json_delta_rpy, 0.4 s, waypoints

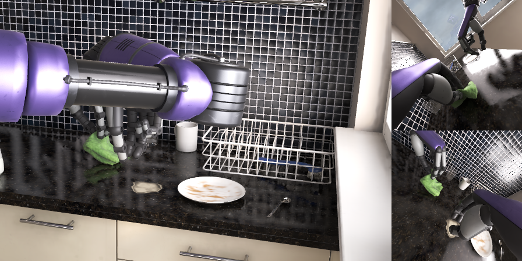R 627 204 112, 0 0 -100, 84 54 0, 24, tips 26 56 217, 41 107 219, 11 107 219, -17 70 116, -38 69 104. L 654 504 92, 26 -29 -92, -59 71 -39, 0, tips 25 -69 218, 42 -93 219, 11 -95 219, -18 -75 98, -39 -73 89. Camera -12 -1170 614, 52 81 -27, 85 -53 4

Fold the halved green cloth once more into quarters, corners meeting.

{"right": {"position": {"x": -0.3, "y": 0.6, "z": 0.0}, "rotation": {"roll": 0.0, "pitch": -0.1, "yaw": 0.0}, "thumb": {"thumb_x": 0.2, "thumb_y": 0.0, "thumb_z": 0.0}, "index": {"index_x": 0.0, "index_y": 0.6, "index_z": 0.0}, "middle": {"middle_x": 0.1, "middle_y": -0.3, "middle_z": 0.1}, "ring": {"ring_x": -0.1, "ring_y": -0.3, "ring_z": 0.3}, "little": {"little_x": 0.9, "little_y": -0.8, "little_z": -0.2}}, "left": {"position": {"x": -18.6, "y": 23.4, "z": -20.0}, "rotation": {"roll": 0.1, "pitch": 1.0, "yaw": -0.3}, "thumb": {"thumb_x": 3.7, "thumb_y": -22.7, "thumb_z": -7.8}, "index": {"index_x": -2.8, "index_y": 11.1, "index_z": -4.2}, "middle": {"middle_x": -0.6, "middle_y": 10.3, "middle_z": -4.8}, "ring": {"ring_x": -0.3, "ring_y": -0.6, "ring_z": -0.6}, "little": {"little_x": 0.9, "little_y": 0.1, "little_z": 0.1}}}
